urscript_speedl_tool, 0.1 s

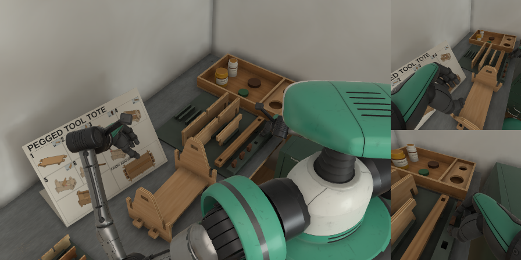R 267 1078 1095, -37 88 29, 60 -1 80, 12, tips 15 27 124, 15 65 126, 6 43 74, -10 40 66, -21 39 59. L -165 814 758, 49 87 10, 22 -1 -98, 34, tips 15 -23 124, 21 -71 125, 4 -71 125, -12 -72 122, -27 -74 109. Base. Camera 1131, 0 70 71, 100 0 0

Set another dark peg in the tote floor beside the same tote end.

speedl(in_tool([0.000, 0.000, 0.000, 0.00, 0.00, 0.00]), a=5) # right
rq_move(231) # right
set_thumb([-0.012, -0.031, 0.013]) # right
set_index([-0.010, 0.006, 0.020]) # right
set_middle([-0.009, 0.001, 0.004]) # right
set_ring([0.001, 0.001, 0.014]) # right
set_little([0.005, -0.010, 0.006]) # right
speedl(in_tool([0.000, 0.000, 0.000, 0.00, 0.00, 0.00]), a=5) # left
rq_move(166) # left
set_thumb([0.000, 0.000, 0.000]) # left
set_index([0.000, 0.000, 0.000]) # left
set_middle([0.000, 0.000, 0.000]) # left
set_ring([0.000, 0.000, 0.000]) # left
set_little([0.000, 0.000, 0.000]) # left
set_base([0.000, 0.000, 0.00])
